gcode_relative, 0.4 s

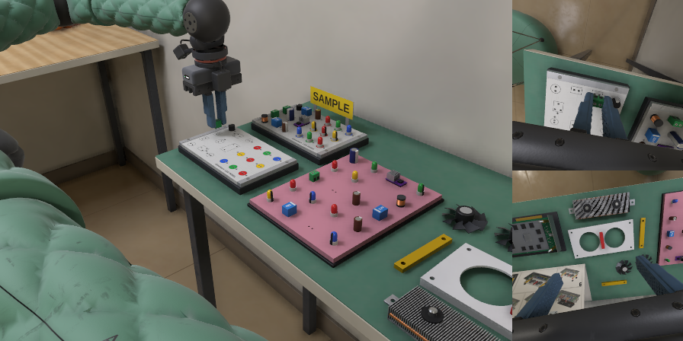R 560 -624 247, 0 0 -100, 0 100 0, 110. L 609 41 40, 0 0 -100, 99 -10 0, 15. Base. Camera 47 -723 459, 57 65 -50, 73 -68 -5

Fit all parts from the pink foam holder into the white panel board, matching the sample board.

T2 G91 G1 X-0.3 Y-0.5 Z-12.9 A0.0 B0.0 C0.0 S0.4
